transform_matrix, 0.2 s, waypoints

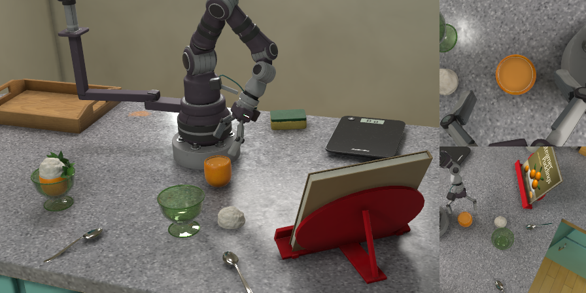R 131 100 97, 36 -42 -83, -77 -64 -1, 92. Camera 1386 620 759, -83 -35 -44, -36 93 -6
matrix: 0.523 -0.771 0.362 0.131 -0.647 -0.636 -0.420 0.100 0.555 -0.014 -0.832 0.097; gripper: 0.092

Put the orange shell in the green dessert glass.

matrix: 0.548 -0.752 0.367 0.130 -0.626 -0.659 -0.418 0.100 0.556 -0.001 -0.831 0.096
